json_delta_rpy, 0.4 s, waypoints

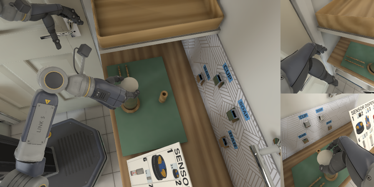R 481 -12 203, 62 33 -71, 47 -88 0, 36, tips 16 11 124, 15 79 125, 6 45 63, -10 43 56, -22 42 51. L 354 226 241, 27 -34 -90, -77 -63 1, 96, tips 15 12 123, 21 -106 124, 4 -106 125, -13 -107 122, -28 -104 102. Base. Camera 410 -261 786, 15 34 -93, 93 -36 2

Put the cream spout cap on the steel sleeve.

{"right": {"position": {"x": -1.2, "y": 1.7, "z": -7.0}, "rotation": {"roll": -0.5, "pitch": 1.4, "yaw": -0.5}, "grip": 0.21, "thumb": {"thumb_x": 0.4, "thumb_y": 14.2, "thumb_z": -1.1}, "index": {"index_x": 1.2, "index_y": -13.6, "index_z": -1.9}, "middle": {"middle_x": 0.0, "middle_y": 0.0, "middle_z": -0.1}, "ring": {"ring_x": -0.5, "ring_y": -0.5, "ring_z": 0.5}, "little": {"little_x": 0.7, "little_y": -0.8, "little_z": 0.7}}, "left": {"position": {"x": -0.2, "y": 0.0, "z": 0.1}}, "base": {"forward": 0.0, "left": 0.1, "turn_left": 0.0}}
